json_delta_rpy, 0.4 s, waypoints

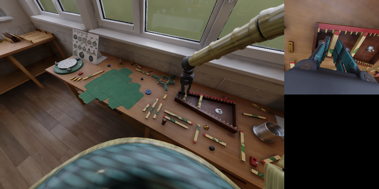R 728 -167 816, -5 -22 -97, -24 -94 23, 21. Base. Head 15 49. Camera 126 19 1393, 63 17 -76, 26 -97 0

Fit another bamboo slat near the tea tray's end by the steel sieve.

{"arm": {"position": {"x": -105.8, "y": 120.7, "z": 10.8}, "rotation": {"roll": 6.3, "pitch": -1.3, "yaw": 0.0}, "grip": 0.15}}
